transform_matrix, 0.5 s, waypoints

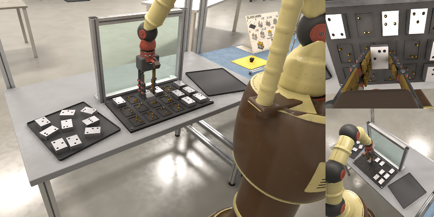R 467 412 86, 1 -1 -100, 26 -96 1, 41. Base. Camera -526 680 648, 80 -28 -54, -31 -95 4
matrix: 0.964 0.264 0.008 0.467 0.264 -0.964 -0.010 0.412 0.005 0.012 -1.000 0.086; gripper: 0.041
base: 0.000 0.000 0.000

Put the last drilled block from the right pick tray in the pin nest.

matrix: 0.960 0.279 0.001 0.453 0.279 -0.960 -0.006 0.450 -0.001 0.006 -1.000 0.079; gripper: 0.031
